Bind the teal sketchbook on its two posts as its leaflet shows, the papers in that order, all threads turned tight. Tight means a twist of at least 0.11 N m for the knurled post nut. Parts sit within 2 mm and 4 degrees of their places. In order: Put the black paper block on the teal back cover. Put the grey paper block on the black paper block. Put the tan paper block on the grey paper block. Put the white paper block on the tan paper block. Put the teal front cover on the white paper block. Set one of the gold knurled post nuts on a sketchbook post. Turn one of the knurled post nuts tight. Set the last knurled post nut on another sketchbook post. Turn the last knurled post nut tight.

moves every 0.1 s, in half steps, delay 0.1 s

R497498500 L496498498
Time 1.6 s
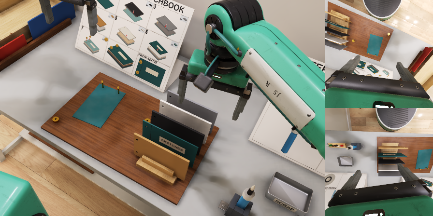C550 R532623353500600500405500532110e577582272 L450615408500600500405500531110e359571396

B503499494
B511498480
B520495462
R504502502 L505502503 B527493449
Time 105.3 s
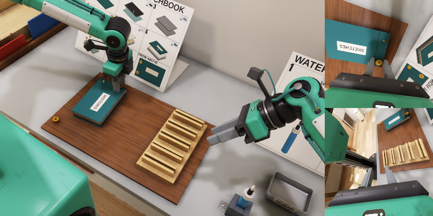C550 R538643349427568502538539584036e590594255 L475685425499600500529500596026e389594431

L499498498502396499500
L499498498500396497500e504494499
L499498498499394498500
L497498500500394500500e504494499
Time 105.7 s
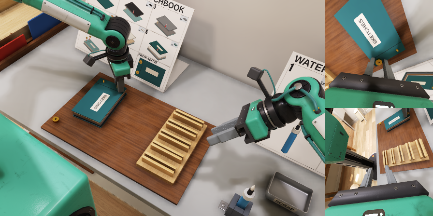C550 R538643349427568502538539584036e590594255 L475685425500600500454500589026e390593431

L497498500500396500500
L499498498502396499500e509492498
L499498498502394499500
L497498500499394498500e506490498
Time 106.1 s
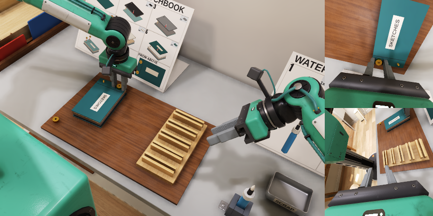C550 R538643349427568502538539584036e590594255 L475684425500600501405499531026e391591430

L497498500499394498500
L497498500502402499500
L499498498502438499500
L499498498500478500500
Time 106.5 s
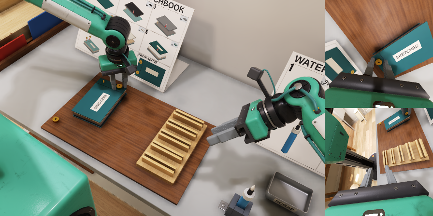C550 R538643349427568502538539584036e590594255 L475684425500600501408500460026e391589430

hold
hold
L497498500500500500489
hold
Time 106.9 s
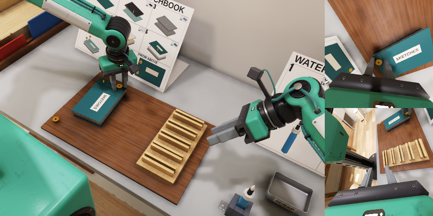C550 R538643349427568502538539584036e590594255 L475684425499600500410500456026e392589430

hold
hold
L499498498500508500500
L499498498500544500500e503502500
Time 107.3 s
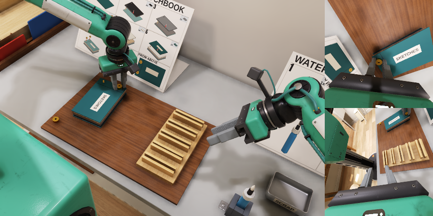C550 R538643349427568502538539584036e590594255 L475684425499600500410499457019e392589430

L499498498500582500500
L499498498500602500500e497510503
L499498498500604500500
L497498500500604500500e501508502
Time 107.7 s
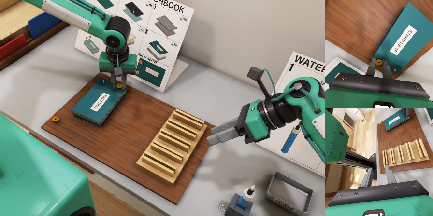C550 R538643349427568502538539584036e590594255 L475684425500600501401500515019e391590430

L497498500498604501500
L497498500498606501500
L499498498500604500500e501510502
L499498498500604500500
